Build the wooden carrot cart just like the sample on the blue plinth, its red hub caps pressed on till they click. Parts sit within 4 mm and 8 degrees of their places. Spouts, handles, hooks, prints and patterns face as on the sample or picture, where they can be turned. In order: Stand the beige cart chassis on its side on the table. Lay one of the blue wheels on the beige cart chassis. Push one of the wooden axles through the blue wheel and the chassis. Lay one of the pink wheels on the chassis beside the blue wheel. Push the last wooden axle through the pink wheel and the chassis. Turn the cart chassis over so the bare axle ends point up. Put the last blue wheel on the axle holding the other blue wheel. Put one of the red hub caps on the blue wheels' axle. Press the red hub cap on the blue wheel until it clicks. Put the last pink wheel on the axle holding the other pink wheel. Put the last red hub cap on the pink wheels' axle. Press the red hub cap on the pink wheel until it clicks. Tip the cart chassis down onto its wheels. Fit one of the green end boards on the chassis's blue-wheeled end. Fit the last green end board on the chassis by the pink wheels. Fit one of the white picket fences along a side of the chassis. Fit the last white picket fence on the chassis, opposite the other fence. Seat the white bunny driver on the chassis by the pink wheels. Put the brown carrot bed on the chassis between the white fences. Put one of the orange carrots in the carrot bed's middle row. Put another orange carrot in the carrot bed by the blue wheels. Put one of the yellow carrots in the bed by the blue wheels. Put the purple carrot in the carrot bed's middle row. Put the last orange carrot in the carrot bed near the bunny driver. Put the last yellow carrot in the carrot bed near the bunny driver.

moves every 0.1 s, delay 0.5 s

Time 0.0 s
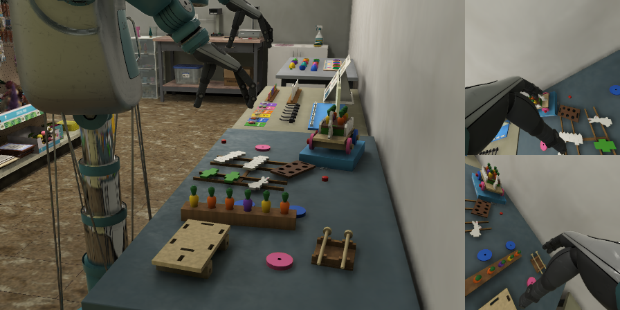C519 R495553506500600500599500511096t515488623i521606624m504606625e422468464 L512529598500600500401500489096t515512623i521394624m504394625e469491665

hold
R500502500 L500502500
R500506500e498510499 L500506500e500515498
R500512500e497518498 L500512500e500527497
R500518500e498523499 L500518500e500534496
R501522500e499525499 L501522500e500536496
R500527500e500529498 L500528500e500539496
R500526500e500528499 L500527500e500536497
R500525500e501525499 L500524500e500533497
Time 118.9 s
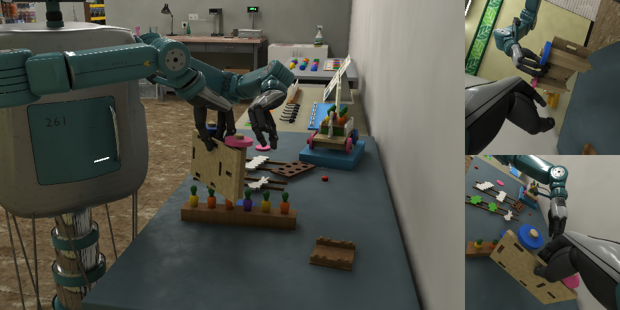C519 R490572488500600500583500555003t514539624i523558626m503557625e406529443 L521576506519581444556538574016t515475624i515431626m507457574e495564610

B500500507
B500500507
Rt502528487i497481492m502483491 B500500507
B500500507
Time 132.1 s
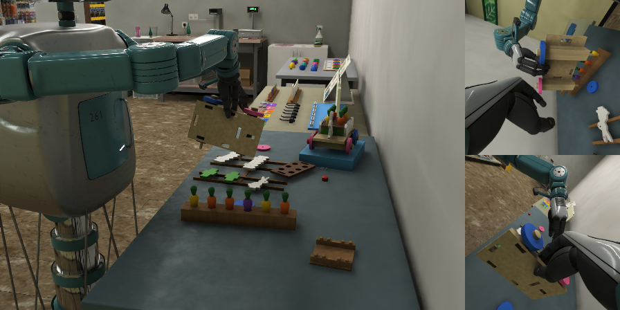C519 R496572567500600500524500597003t513538624i521556625m505556625e465529478 L507577601552581471492538592016t515475624i515431626m507457574e416564660

hold
hold
hold
R499499488496500501500
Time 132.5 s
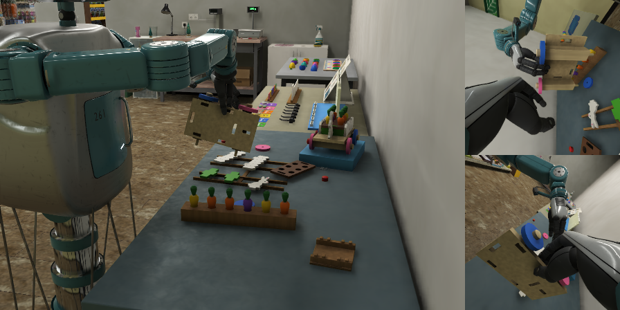C519 R495572572500600500520500598003t513538624i521556625m505556625e467529481 L504577607553581474487538592016t515475624i515431626m507457574e412564661

R498499476492500502500
R497499462488500502500
R497499454486500503500
R497499450484500504500e498485479
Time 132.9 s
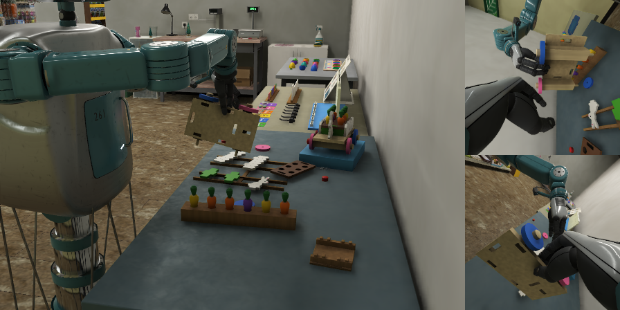C519 R495572572500600500520500598003t513538624i521556625m505556625e467529481 L504576606553581474487538592016t515475624i515431626m507457574e412564661

R496500449483500504500e497484480
R496500449483500504500e497488481
R496500449483500504500e496489481
R496500449483500504500e496490483
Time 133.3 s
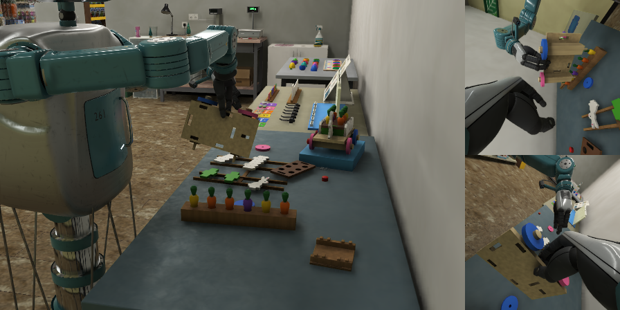C519 R494572557497599485520516597003t513538624i521556625m505556625e467526474 L504576606553581474487538592016t515475624i515431626m507457574e412564661

R496500449483500504500e496491484
R497501449483500504500e495489484
R497502449483500504500e495491484
R496503449483500503500
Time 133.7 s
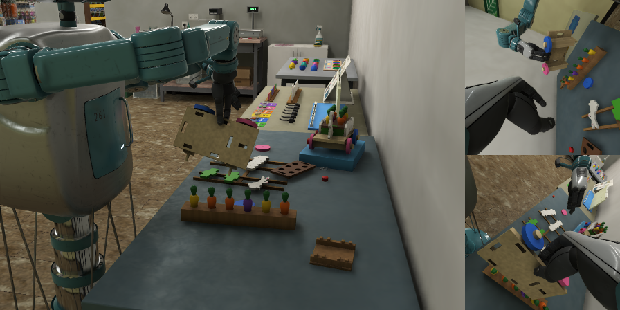C519 R492572537493593465518536591003t513538624i521556625m505556625e466521467 L504576606553581474487538592016t515475624i515431626m507457574e412564661

R496507450483500503500
R496518455484500503500
R497530461486501503500
R498540468489501503500
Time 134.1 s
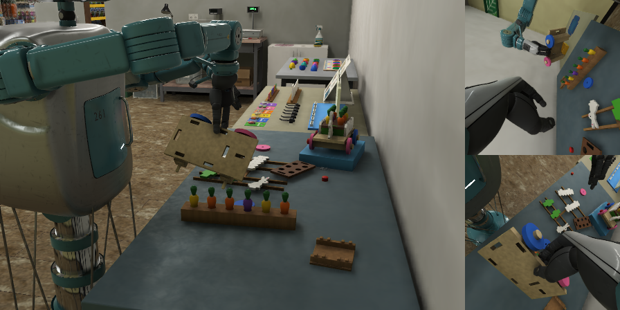C519 R491572512488580441516560579003t513538624i521556625m505556625e464517457 L504576606553581474487538592016t515475624i515431626m507457574e412564661

R499545472491500502500e501519494
R498547475492499502500e502519498
R497546476492500502500
R498542480493500502500
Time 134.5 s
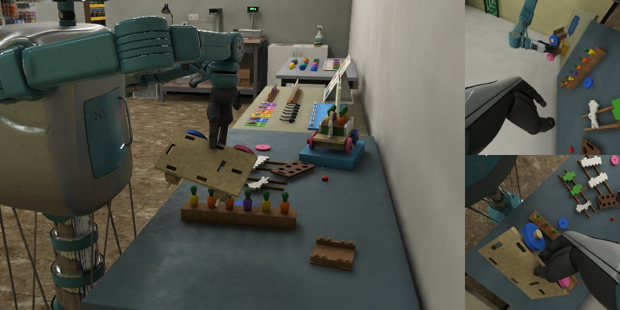C519 R489579492485565425513576563003t514538624i521556625m505556625e463519451 L504576606553581474487538592016t515475624i515431626m507457574e412564661

R499536484495500501500
R499524491497500500500
R500512497
hold
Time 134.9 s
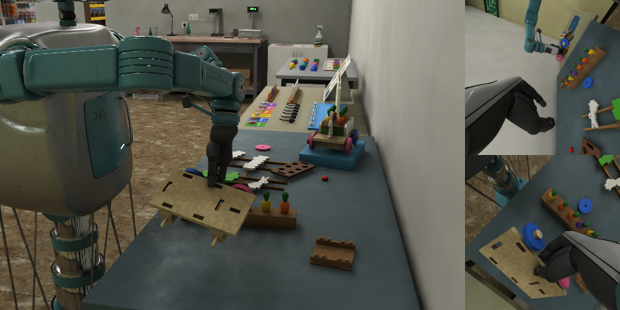C519 R488598481483554418511584553003t514538624i521556625m505556625e463528449 L504576606553581474487538592016t515475624i515431626m507457574e412564661

hold
hold
hold
hold
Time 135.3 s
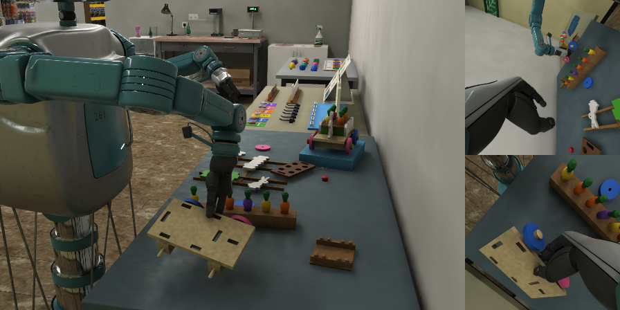C519 R488609476482550415510587549003t514538624i521556625m505556625e464534449 L504576606553581474487538592016t515475624i515431626m507457574e412564661

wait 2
R499502501499498499500
R499504503499496498500
R499507504498494497500
R499509504498493495500
R498510505498493495500
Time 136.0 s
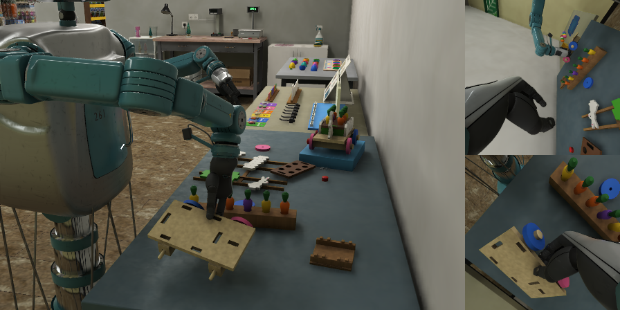C519 R488609476482550415511586549003t514538624i521556625m505556625e464534449 L504576606553581474487538592016t515475624i515431626m507457574e412564661

R498510505498493495500
R498510505498493495500
R498509504499493495500
R499506504499494496500e499507499
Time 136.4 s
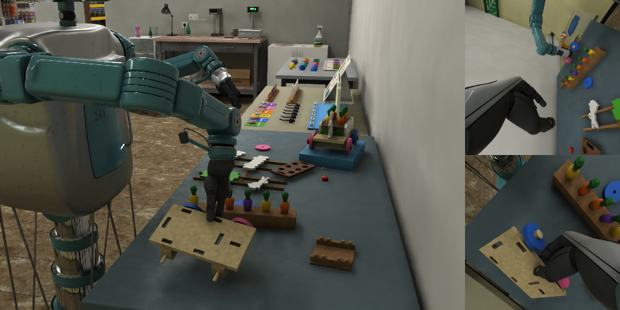C519 R488612477491549413511587548003t514538624i521556625m505556625e464535451 L504576606553581474487538592016t515475624i515431626m507457574e412564661

R500504502499496497500t502524490i499487495m500491496e499509498
Rt501508498i500496499m500497499
R500500500500500500500t500499500i500501500m500501500
Rt500499500m500501500
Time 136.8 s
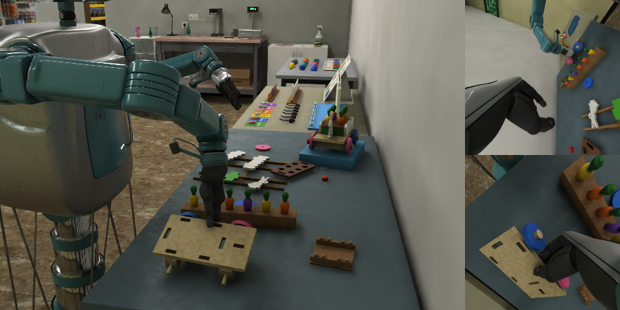C519 R488616479502548412512587547003t514538624i521556625m505556625e464536452 L504576606553581474487538592016t515475624i515431626m507457574e412564661

Rt500498500i499501500m500502500
Rt500498499i499501499m500502499
Rt500494499i500505499m500505499
Rt501494500i502506499m500506499
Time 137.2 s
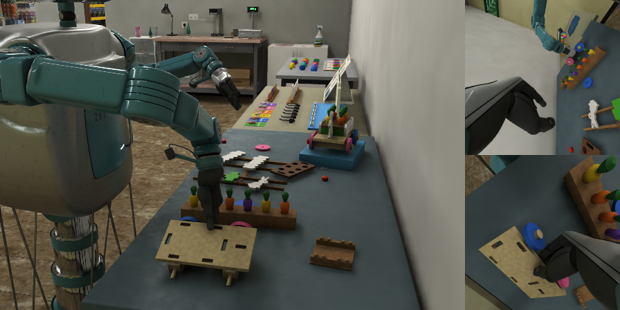C519 R488618479508547412513587548005t514537625i521557626m506556625e464539452 L504577606553581474487538592016t515475624i515431626m507457574e412564661

Ri502505500m501506500
Ri502503500
R500500500500501500500t501500500i502501500
R500499499501505503500i502499500
R501497498502509507500i502498500m500499500
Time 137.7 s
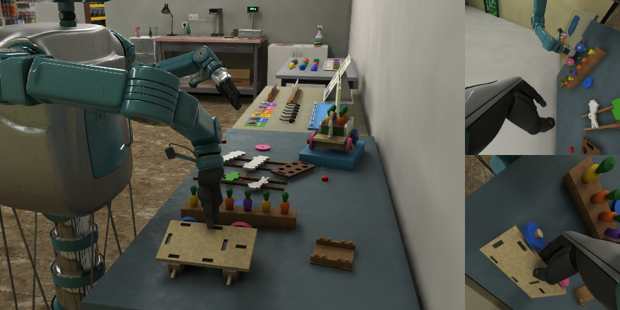C519 R488618479508547412513587548013t514534624i521562625m506561625e464539452 L504576606553581474487538592016t515475624i515431626m507457574e412564661

R503497498503513510500m500498500
R503499499503515510500i500497499
R502503501502510507500i499496499m500497500
R501505503501504503500
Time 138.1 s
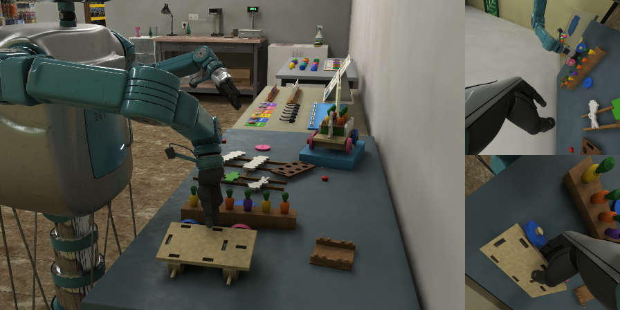C519 R488618479507547412513587548024t515529624i523568625m507568625e464539452 L504576606553581474487538592016t515475624i515431626m507457574e412564661

R501507505m500498500
R501507505i499497500
R501507504i499497500
R501507504t500499501m499500500
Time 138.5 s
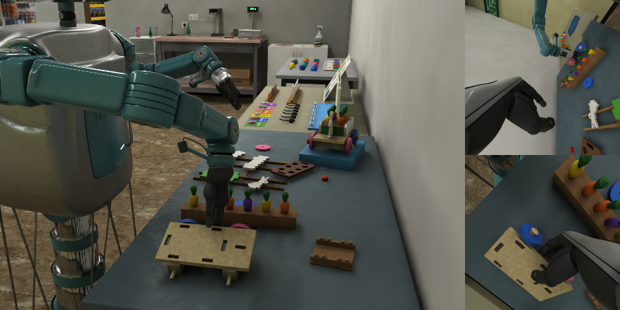C519 R488617479487550414511587549023t515530624i526568626m507567625e464541452 L504576606553581474487538592016t515475624i515431626m507457574e412564661

R501508504t500499500i499498499
R501508505m500501500
R502505510i499500500
R503501515i500501501m501500500
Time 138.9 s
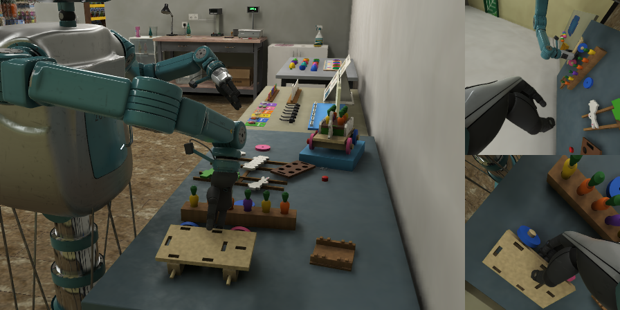C519 R488620480482550415510587549021t515530624i525566625m507565625e464544454 L504576606553581474487538592016t515475624i515431626m507457574e412564661

R504499517m500499500
R503496517
R503486514
R503477511
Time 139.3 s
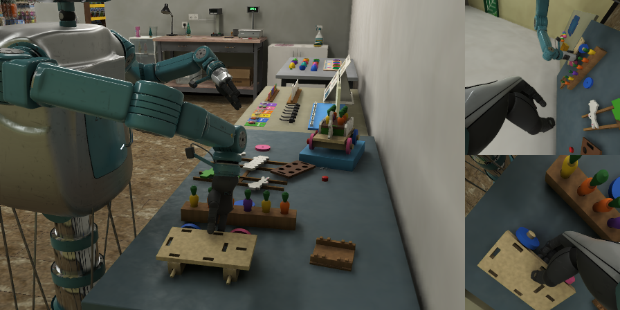C519 R489623482482550415510587549020t515529624i524564625m506565625e465546457 L504576606553581474487538592016t515475624i515431626m507457574e412564661

R502480506
R501487504e502490503
R500494501
hold
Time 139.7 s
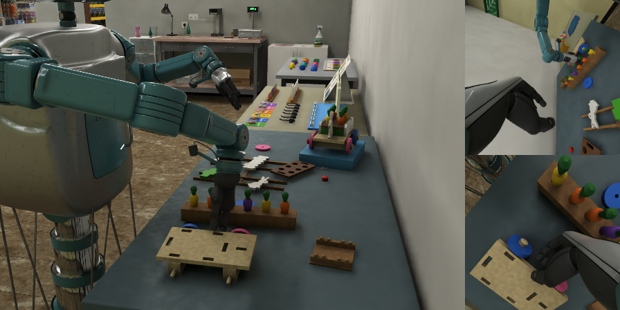C519 R490622490482550415510587549021t515529624i524565626m506565625e466546464 L504576606553581474487538592016t515475624i515431626m507457574e412564661

hold
hold
hold
hold
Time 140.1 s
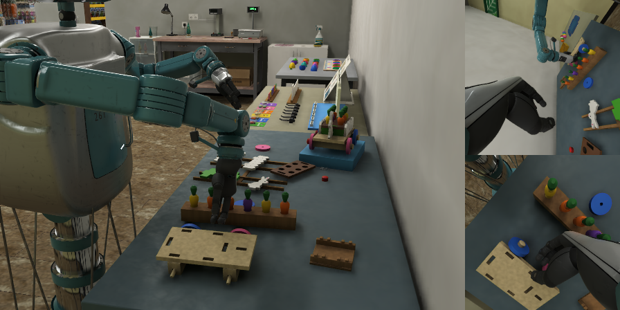C519 R491615492482550415510587549021t515529624i524565626m506565625e466543464 L504576606553581474487538592016t515475624i515431626m507457574e412564661

hold
R499496496506500499500t500494500i500505500m500505500
R498491491513500497500t500489500i500511500m500511500
R497487484520500495500t500485500i500515500m500516500
R496485480525500495500t500486500i500514500m500514500
R496486479528500495500m500509500
R496490479528500494500
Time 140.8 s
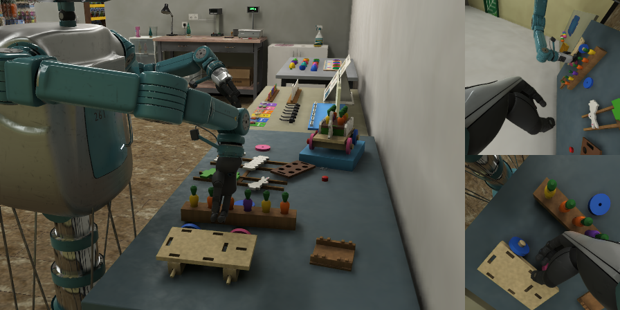C519 R491615492482551416510586550021t515529624i524565626m506565625e466542462 L504576606553581474487538592016t515475624i515431626m507457574e412564661

R496494479527500494500e459505445
R495496478527500495500e456509452
R495498478528500495500e454512458
R496499477528500494500
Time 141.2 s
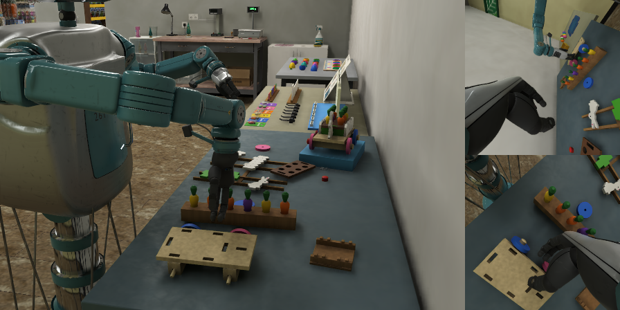C519 R490611487486571431514570570051t515514624i524580626m506581626e461539444 L504576606553581474487538592016t515475624i515431626m507457574e412564661

R496499478527501494500
R496500478527500495500
R496503478527500494500
R496506477527500494500
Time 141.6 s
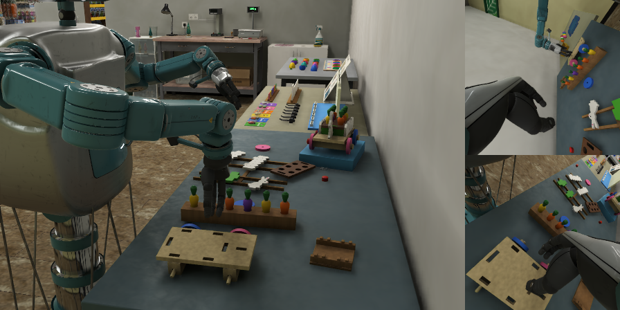C519 R488608479494595471519530594059t515510624i524584626m506584626e440542416 L504576606553581474487538592016t515475624i515431626m507457574e412564661

R495509478528500494500
R496512479528500494500
R497517479528500494500
R497520481526499493500e498537516
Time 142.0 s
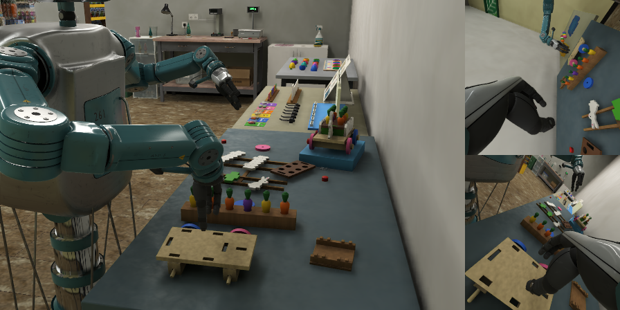C519 R487608472500600506520494598059t515510624i524584626m506584626e426548408 L504576606553581474487538592016t515475624i515431626m507457574e412564661

R497517486520500495500e501533516
R497511492512500497500e502522512
R499505497
R500502500501500500500
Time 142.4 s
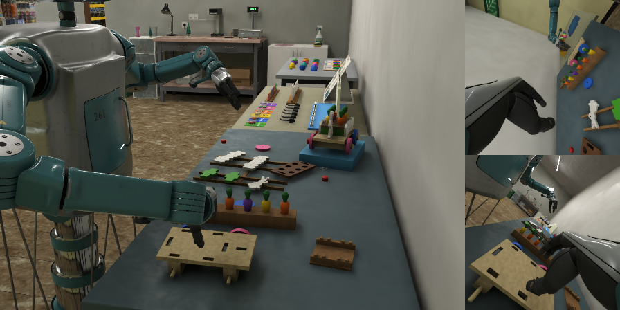C519 R485611464508589544519455587059t515510624i524584626m506584626e415557406 L504576606553581474487538592016t515475624i515431626m507457574e412564661

R500500500500500500500
R500500500
hold
hold
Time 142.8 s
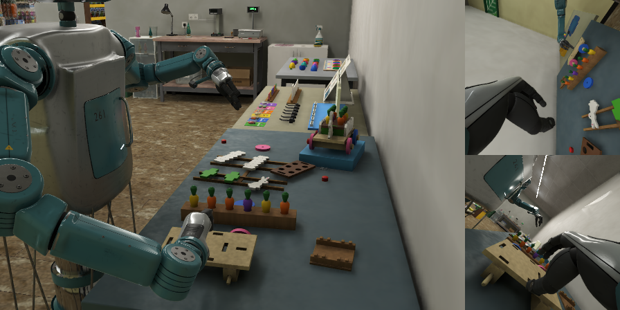C519 R484617458514571569514429569059t515510624i524584626m506584626e415571412 L504576606553581474487538592016t515475624i515431626m507457574e412564661

hold
R500505502
R501511503
R501517505e504514511
R502519506e504517514
R501516509e503515512
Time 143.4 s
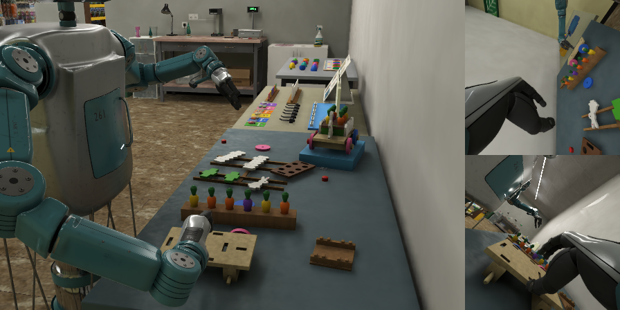C519 R484617458514571569514429569059t515510624i524584626m506584626e415571412 L504576606553581474487538592016t515475624i515431626m507457574e412564661

R502509511e501510508
R503504513e500507505
R503501512t500504500i500498500m500497500e499505504
R502498510t500506500i500496500m500495500e498504502
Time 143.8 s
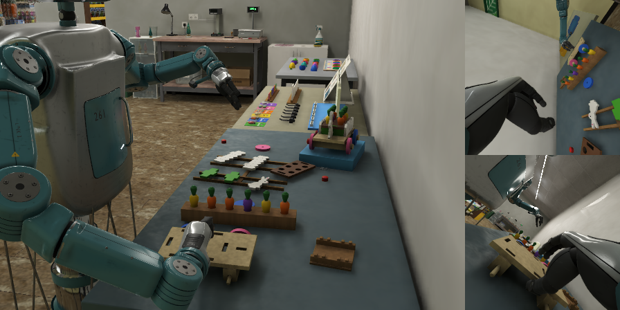C519 R485624460514571569514429569059t515510624i524584626m506584626e417576416 L504576606553581474487538592016t515475624i515431626m507457574e412564661

R501495506t500508500i500494500m500492500e497502501
R500491502t500511500i500490500m500489500e496501499
R500488499t500502500i500499500m500499500e495499497
R500484500t501510498i500497499m500498498
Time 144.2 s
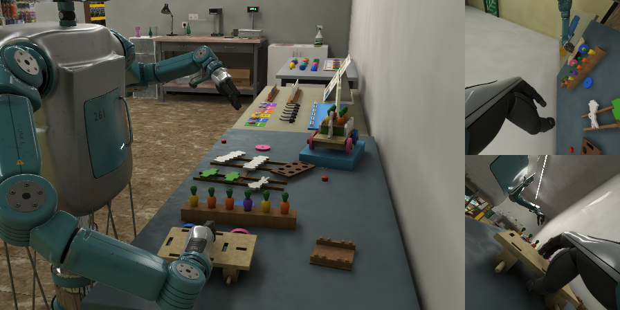C519 R486626465514571569514429569059t515510624i524584626m506584626e417578419 L504577606553581474487538592016t515475624i515431626m507457574e412564661

R501481502t501514497i499496499m500497498
R501481504t502522494i499491498m500491497
R501482507t502517495
R502483510t501512497i500495499
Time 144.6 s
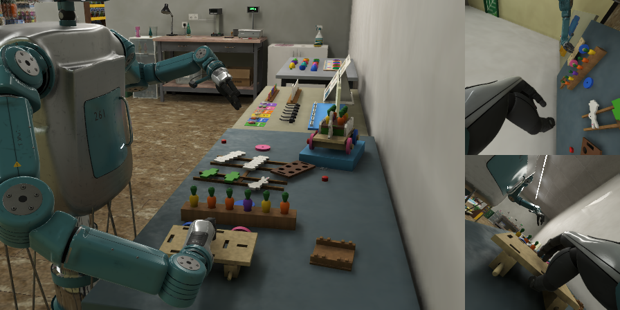C519 R486623467514571569514429569041t515519625i524575626m506574626e415579419 L504576606553581474487538592016t515475624i515431626m507457574e412564661

R503485512t501508498i500497499m500497499
R503486513t501515495i499488498m499489498
R503487514t501514495i499488498m499488498
R503488515t501514495i499488498m500489498
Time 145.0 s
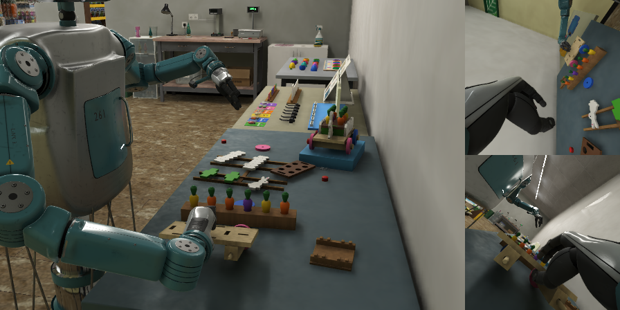C519 R486615468514571569514429569017t517536620i523568624m506568622e413577416 L504576606553581474487538592016t515475624i515431626m507457574e412564661

R503490515t501517493i499488497m500489497
R502493511
R501495507t500512496i499489497m500490497e503497499
Rt500507498i500492497m500493497
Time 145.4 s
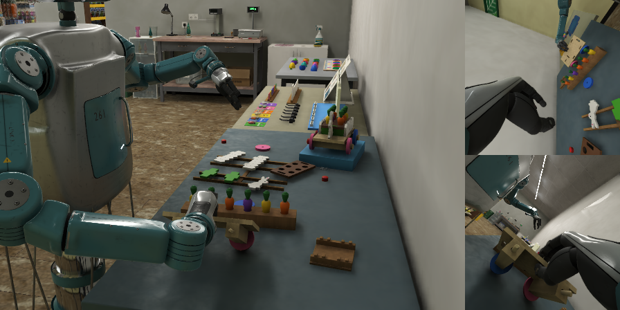C519 R488609474514571569514429569005t517542620i522563624m506562623e413576415 L504576606553581474487538592016t515475624i515431626m507457574e412564661

R500498501t499502500i500495498m500495498
Rt499500500i500498499m499499499
Rt500504499
Rt501514494i499493498m499495498
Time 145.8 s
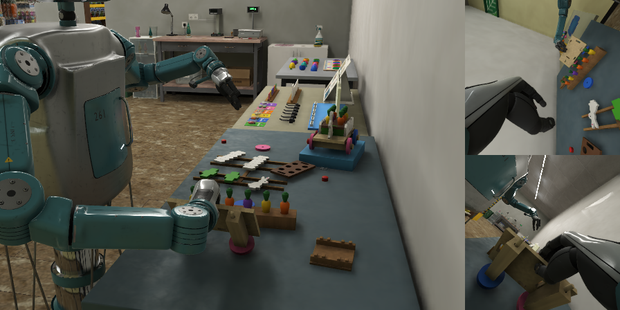C519 R488607478514571569514430570004t517543620i523562625m506561624e414576415 L504576606553581474487538592016t515475624i515431626m507457574e412564661

Rt502523489i498488496m500490496
hold
Rt502522489i498486495m500489495
Rt502522489
hold
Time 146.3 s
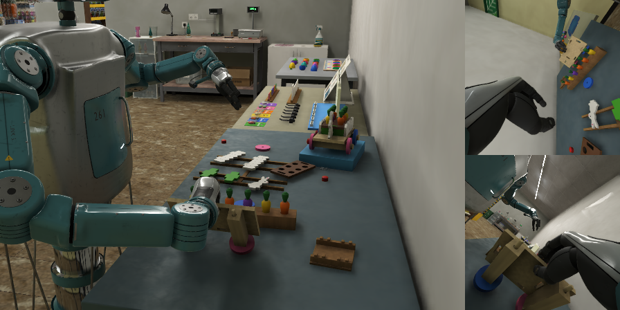C519 R488606479514571569514429569005t517541622i523561624m506560624e414575415 L504576606553581474487538592016t515475624i515431626m507457574e412564661

Rt503523488m499489495
hold
R501498502
R502497504497500501500
R503495508491500502500
R503495511487500503500
R503495514486500504500
R504496515486500504500
R504496516486500504500
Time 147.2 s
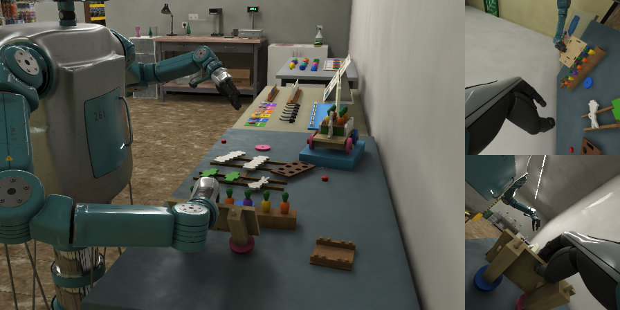C519 R489606480514571569514430570003t517542621i523561625m507559623e415575415 L504576606553581474487538592016t515475624i515431626m507457574e412564661

R504497517486500504500
R505498518486500504500
R505499518486500504500
R505501518486500504500e525485507
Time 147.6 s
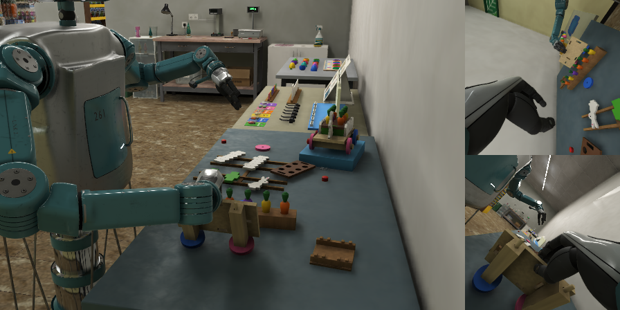C519 R490605483511582557517442580003t517542621i523561625m507558623e417571413 L504576606553581474487538592016t515475624i515431626m507457574e412564661

R504501515488500503500
R502501510491500502500
R501501505
R500500501499500501500
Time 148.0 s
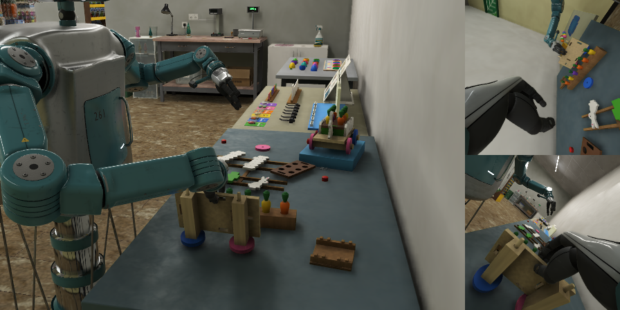C519 R491604490506592539519461590003t517542621i523561625m507558623e425566414 L504576606553581474487538592016t515475624i515431626m507457574e412564661

hold
R500500500
hold
hold
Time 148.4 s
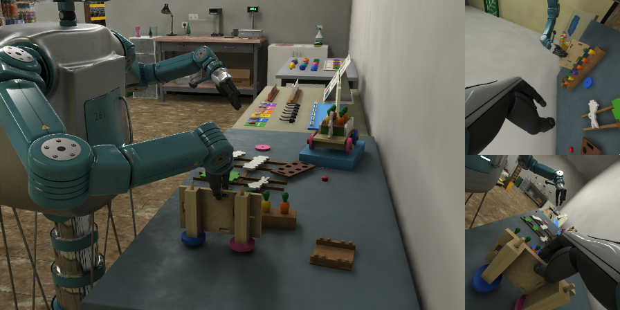C519 R493605495502598522521478595003t517542621i523561625m507559623e434561417 L504577606553581474487538592016t515475624i515431626m507457574e412564661

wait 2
Rt502518492i499489497m499492497
Rt502514494i499491497m499493498
Rt502511496i499492498m499495499
Rt501510497i499493498m499496499
Rt501509497i499494498
Rt501508497m500497499
Ri499495498
Rm500498499
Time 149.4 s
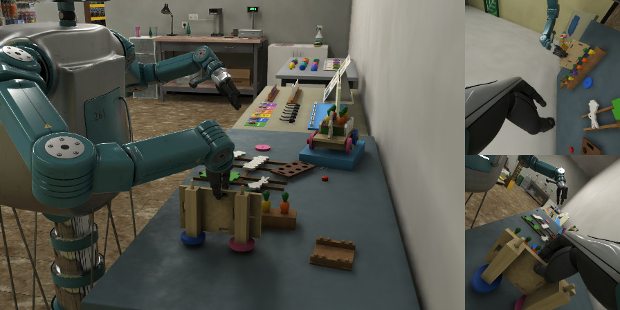C519 R493605496502598521521479596004t517541622i523561625m506559624e435561418 L504576606553581474487538592016t515475624i515431626m507457574e412564661

Rt501507497 Le502511495
Ri500495499 Le503516492
L500502497t500503501i500497500e504514493
L501508489502501501500t500509501i500491500e506505498
L501516479504503502500t500514500i500486500e511496502
L502523468506505503500t500517500i500484500
L503529459507506503500t500514500i500487500
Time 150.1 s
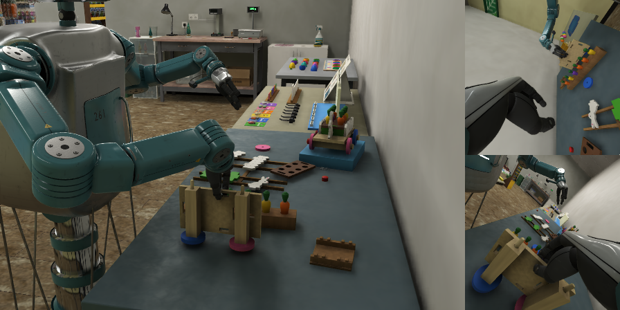C519 R493605496502598521521479596004t517541622i523562625m507559624e435561418 L504576606553581474487538592016t515475624i515431626m507457574e413565660

L503531456507507504500e535479505
L502532457508507504500e537496495
L502532457508506504500e536517483
L503532456507506503500e535532473
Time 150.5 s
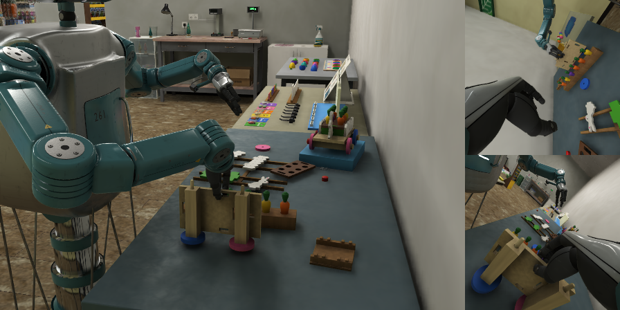C519 R493605496502598521521479596004t518541622i524562625m507559624e435561418 L504581600551583476489534593033t515486625i515420626m507457574e415568659

L503532455507507503500
L503532455508507504500
L503531455508506504500
L502532455507506504500
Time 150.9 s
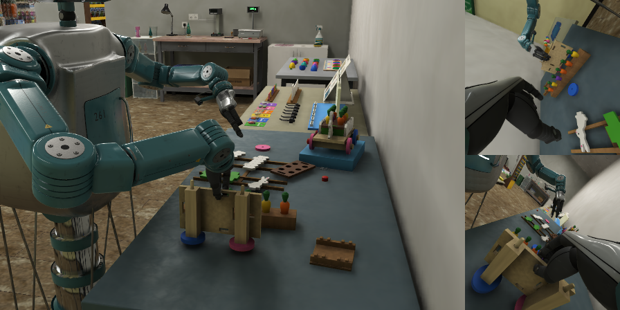C519 R493605496502598521521479596005t518541622i524562625m507559624e435560418 L505596581543589482497521598049t515497625i515410626m507457574e432565658

L502532456507506504500
L502530459507506503500
L502521470506505502500
L501512482
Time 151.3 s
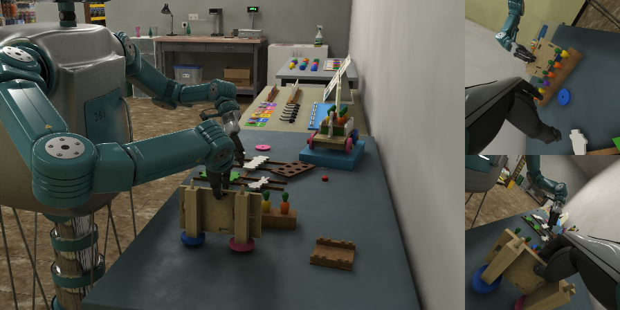C519 R493605496502598521521479596004t518541622i524562625m507559624e435561418 L506609564537592487505512599049t515498625i515410626m507457574e443576647

L500505493501501501500
hold
hold
L500500500
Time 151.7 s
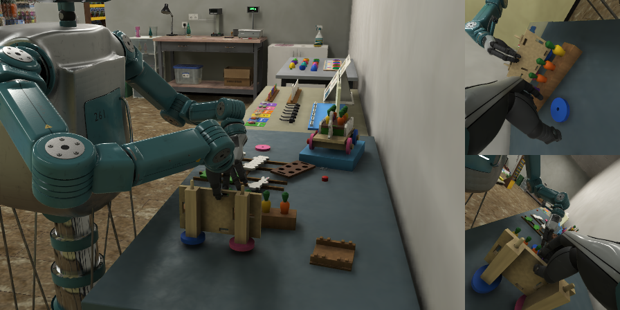C519 R493605496502598521521479596004t518541622i524562625m507559624e435561418 L507622547531595494513502599049t515498625i515410626m507457574e454586629

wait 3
L500507500
L500514501
L500519500
L500518500
L500513500
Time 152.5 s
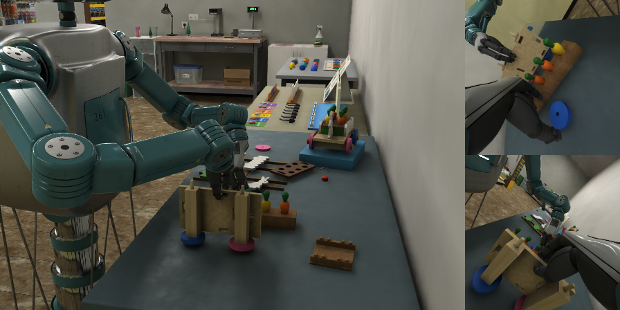C519 R493605496502598521521479596004t518541622i524562625m507559624e435561418 L507624544530595495515500599049t515498625i515410626m507457574e456587624

L500507500
L500504500
Rt502507498m500498500
hold
